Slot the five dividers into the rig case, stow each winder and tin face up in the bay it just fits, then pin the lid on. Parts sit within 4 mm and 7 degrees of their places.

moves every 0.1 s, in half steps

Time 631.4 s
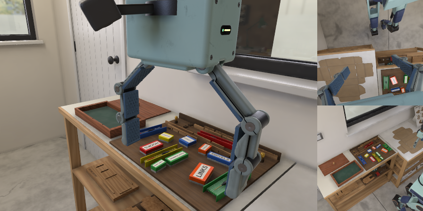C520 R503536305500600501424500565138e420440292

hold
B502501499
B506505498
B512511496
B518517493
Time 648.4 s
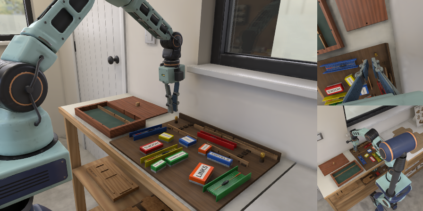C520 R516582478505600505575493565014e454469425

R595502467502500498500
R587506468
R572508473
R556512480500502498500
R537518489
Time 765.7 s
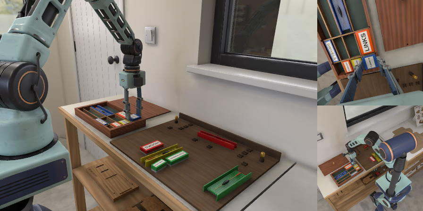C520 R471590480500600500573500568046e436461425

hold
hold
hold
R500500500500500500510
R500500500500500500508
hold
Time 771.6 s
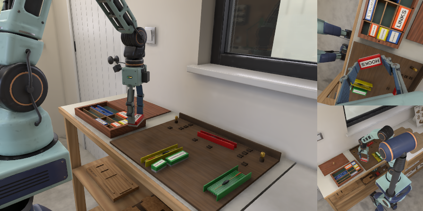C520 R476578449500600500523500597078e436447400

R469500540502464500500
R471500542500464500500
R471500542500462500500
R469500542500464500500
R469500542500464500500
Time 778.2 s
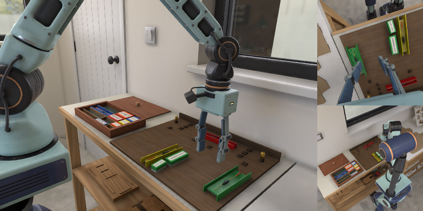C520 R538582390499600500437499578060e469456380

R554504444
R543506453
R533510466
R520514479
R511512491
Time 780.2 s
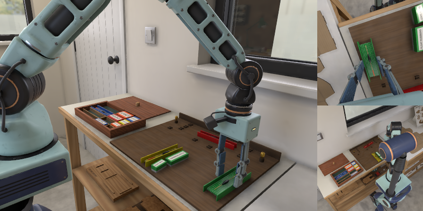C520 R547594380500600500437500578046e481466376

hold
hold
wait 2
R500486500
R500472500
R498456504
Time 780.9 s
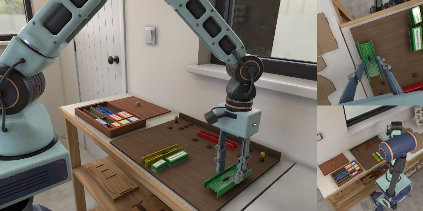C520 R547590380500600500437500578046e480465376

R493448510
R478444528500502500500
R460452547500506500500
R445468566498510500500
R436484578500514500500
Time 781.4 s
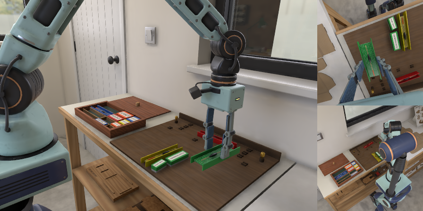C520 R538578392501600500441501581046e469456379

R434496581500520502500
R434500581500524502500
R434500581502528500500
R432498581502530500500
R432500581500530500500
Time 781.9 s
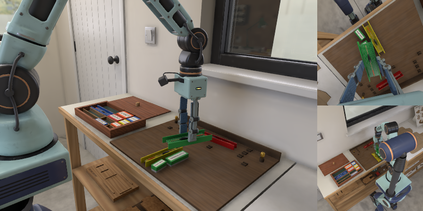C520 R519578415501600500464501593046e458451388

R434502581500532502500
R436500582502532502500
R436498580502532500500
R432500581500532500500
R432500583500532500500
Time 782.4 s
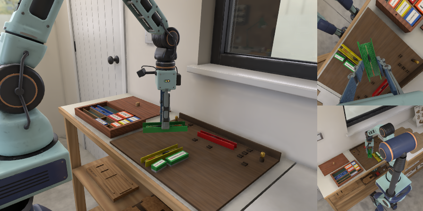C520 R501578437500600499493501600046e449450397

R434500583502532500500
R434500581502530502500
R434500581502532502500
R434500581502532500500
R434500579502530500500
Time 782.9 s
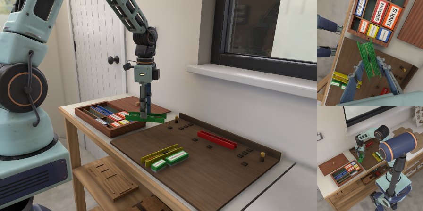C520 R483578459500600500523501597046e442451406

R434500579500532500500
R434500581500532500500
R432500583502532500500
R434500581502532500500
R434498581502532500500
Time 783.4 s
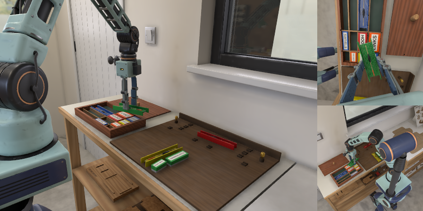C520 R467578479500600499548501588046e434455417

R432500581502530500500
R432500581502528500500
R434500581502526500500
R434500579502524500500
R439502574502518500500
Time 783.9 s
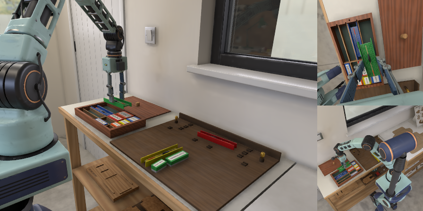C520 R447578503500600499570501571046e426463430

R445506568502512500500
R454512557
R465518544502502502500
R478522526
R489520513
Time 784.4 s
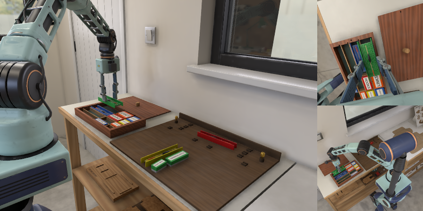C520 R438582515499600500573501568046e422472439

R498512506
hold
hold
hold
R500506500500502498500
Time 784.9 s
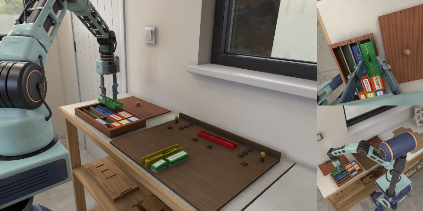C520 R438583516499600500573501568046e422472439

R502512502
R500514502
R500512500
R500512500
R500512500
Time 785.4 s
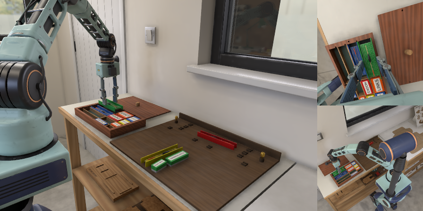C520 R438587516500600500574500567046e421474440

R500512500
R500514500
R500512500
R500510500
hold
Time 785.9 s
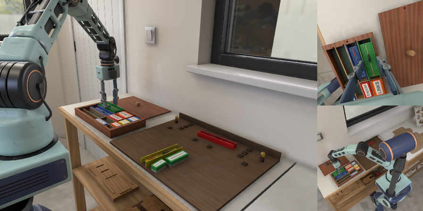C520 R438590516500600500574500567046e421475441

hold
hold
R500500500500500500510
R500500500500500500508
hold
hold
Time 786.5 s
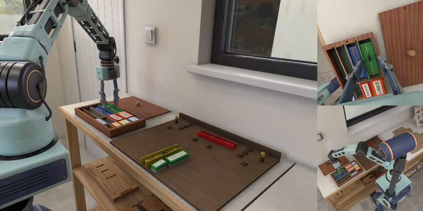C520 R438590516500600500574500567054e421475442

R500494500
R500482500
R505470492
R512464477
R521470455500496500500
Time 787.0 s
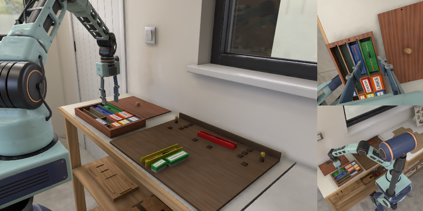C520 R439585514500600501574500568054e421471438

R533480434500490500500
R540490419498484500500
R542496413498476500500
R542500415498468500496
R540500419498464500500
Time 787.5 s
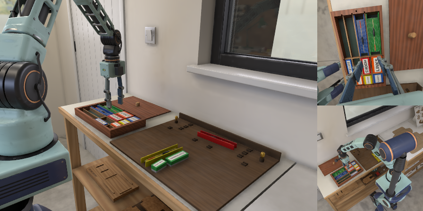C520 R449582493500600501560499580054e426459425

R538500425498464500493
R536500424498464500500
R537500427498464500489
R537500427498464500500
R535500426498464500495
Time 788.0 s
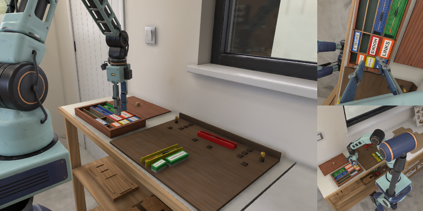C520 R459582472500600501529499596043e432452413

R535500426498464500500
R535500426498464500496
R537500427498464502500
R538500425498464502497
R537500427498464500500
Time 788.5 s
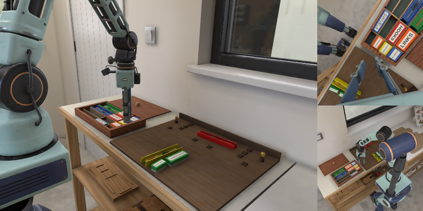C520 R469582452499600500495500600033e436447401

R535500426498464500496
R535500426498464500500
R536500424500464500500
R536500424500464500500
R538500425498464498500
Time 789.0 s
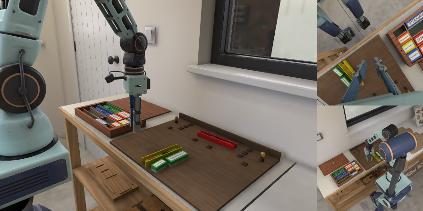C520 R478582431499600501462499592029e438444391

R537500427498462498500
R538500425498464500500
R540500421498464500500
R538502419498468500500
R538502419498474500500
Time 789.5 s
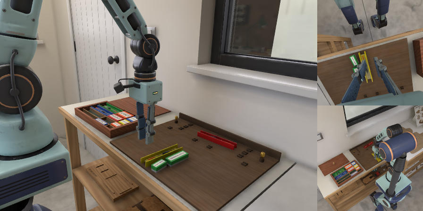C520 R489582410500600501434499575029e440443383

R535504428498482500500
R528508440498490500500
R521512455498494500500
R514514473
R509512489
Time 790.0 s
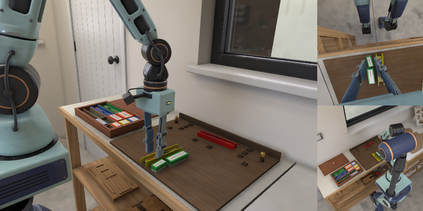C520 R496584396499600500426499568029e445444380

R502506496
hold
hold
hold
R500510500
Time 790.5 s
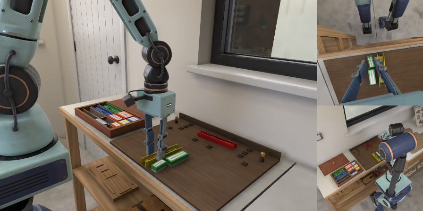C520 R496585395500600500427500568029e445445380

R500522498
R500532498
R500534498
R500530500500502498500
R500522500
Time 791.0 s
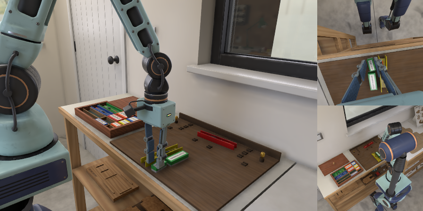C520 R496592395500600500427500568029e452447383

R500510500
hold
hold
R500500500502500500483
hold
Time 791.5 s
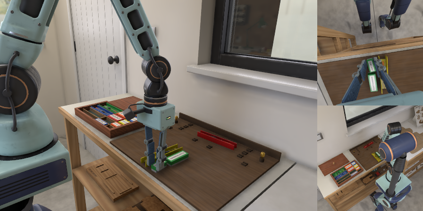C520 R496594395500600500427500569026e453448383

hold
hold
hold
hold
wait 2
R500488500
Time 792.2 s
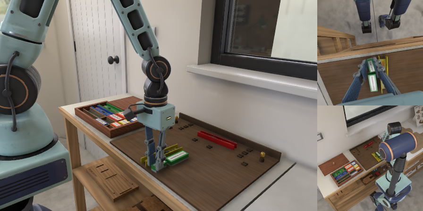C520 R496594395500600500427500569022e453448383

R498474500
R498458502
R493448508498498500500
R480446527498490500500
R467452546500482502500
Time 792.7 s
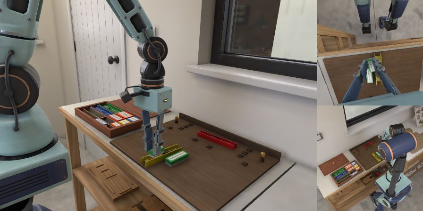C520 R494583397501600500425501566022e442443380

R462468553500472502500
R464484550500466502500
R464494548500464500500
R467498546502464500500
R467500544502464500500
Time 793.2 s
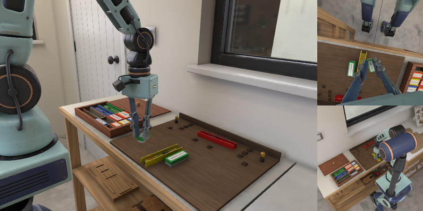C520 R484578411501600500409501541022e434442380

R469500544500464502500
R467500546500464502500
R469500546502466500500
R469500544502464500500
R467500544500464500500
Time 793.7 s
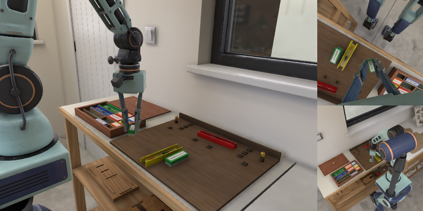C520 R475578424500600500400500504022e433442382

R469500544500464500500
R469500544502464502500
R467500544502466502500
R467502544500466500500
R467500546500464500500
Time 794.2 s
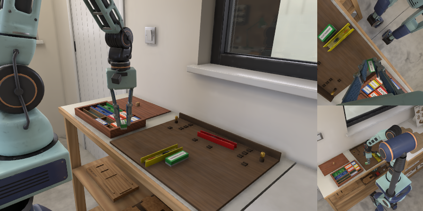C520 R466578436500600500404500471022e433442386

R469500546502464500500
R469500542502464502500
R467500544500464502500
R464504550500466500500
R462508551502468500500
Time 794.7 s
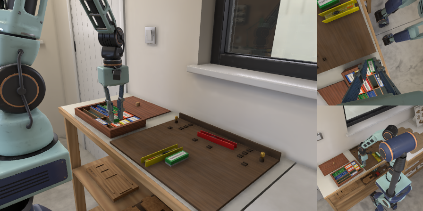C520 R458578447500600500418500443022e435444391

R464514548502476500500
R471520540502484500500
R480522527502492500500
R491520513500496500500
R498512506
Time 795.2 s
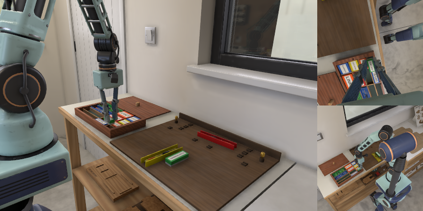C520 R451584456500600500426500432022e438447399

R500504502
hold
hold
R500504498
R500508496
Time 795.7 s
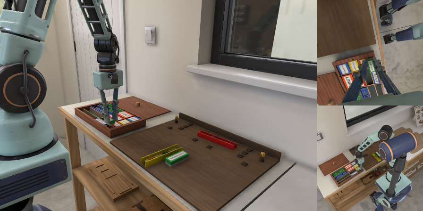C520 R451584456500600500426500432022e438447400

R500512498
R500512500
R500512500
R500510500
R500512500
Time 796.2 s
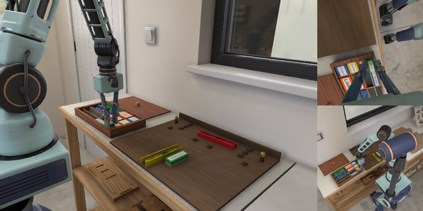C520 R451587456500600500426500432022e440448402

R500514500
R500514500
R500510500
hold
R500502500
hold
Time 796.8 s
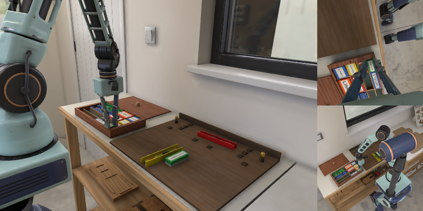C520 R451590456500600500426500432022e441450404

hold
hold
R500500500500500500510
R500500500500500500508
hold
hold
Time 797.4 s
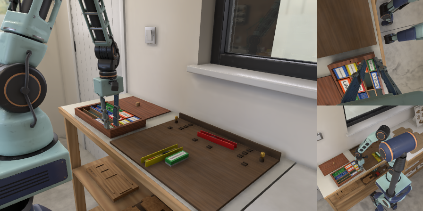C520 R451590456500600500426500432030e441450404

R500498500
R500488500
R502476498
R515466487
R532466476
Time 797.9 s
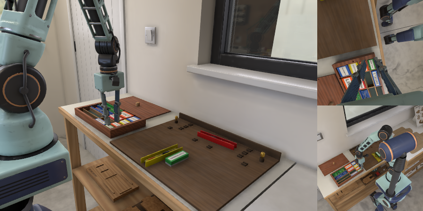C520 R453584454500600501426500432030e439448400

R551476462
R568486451500502500518
R576494441
R583498436498502500536
R585500434498502500500
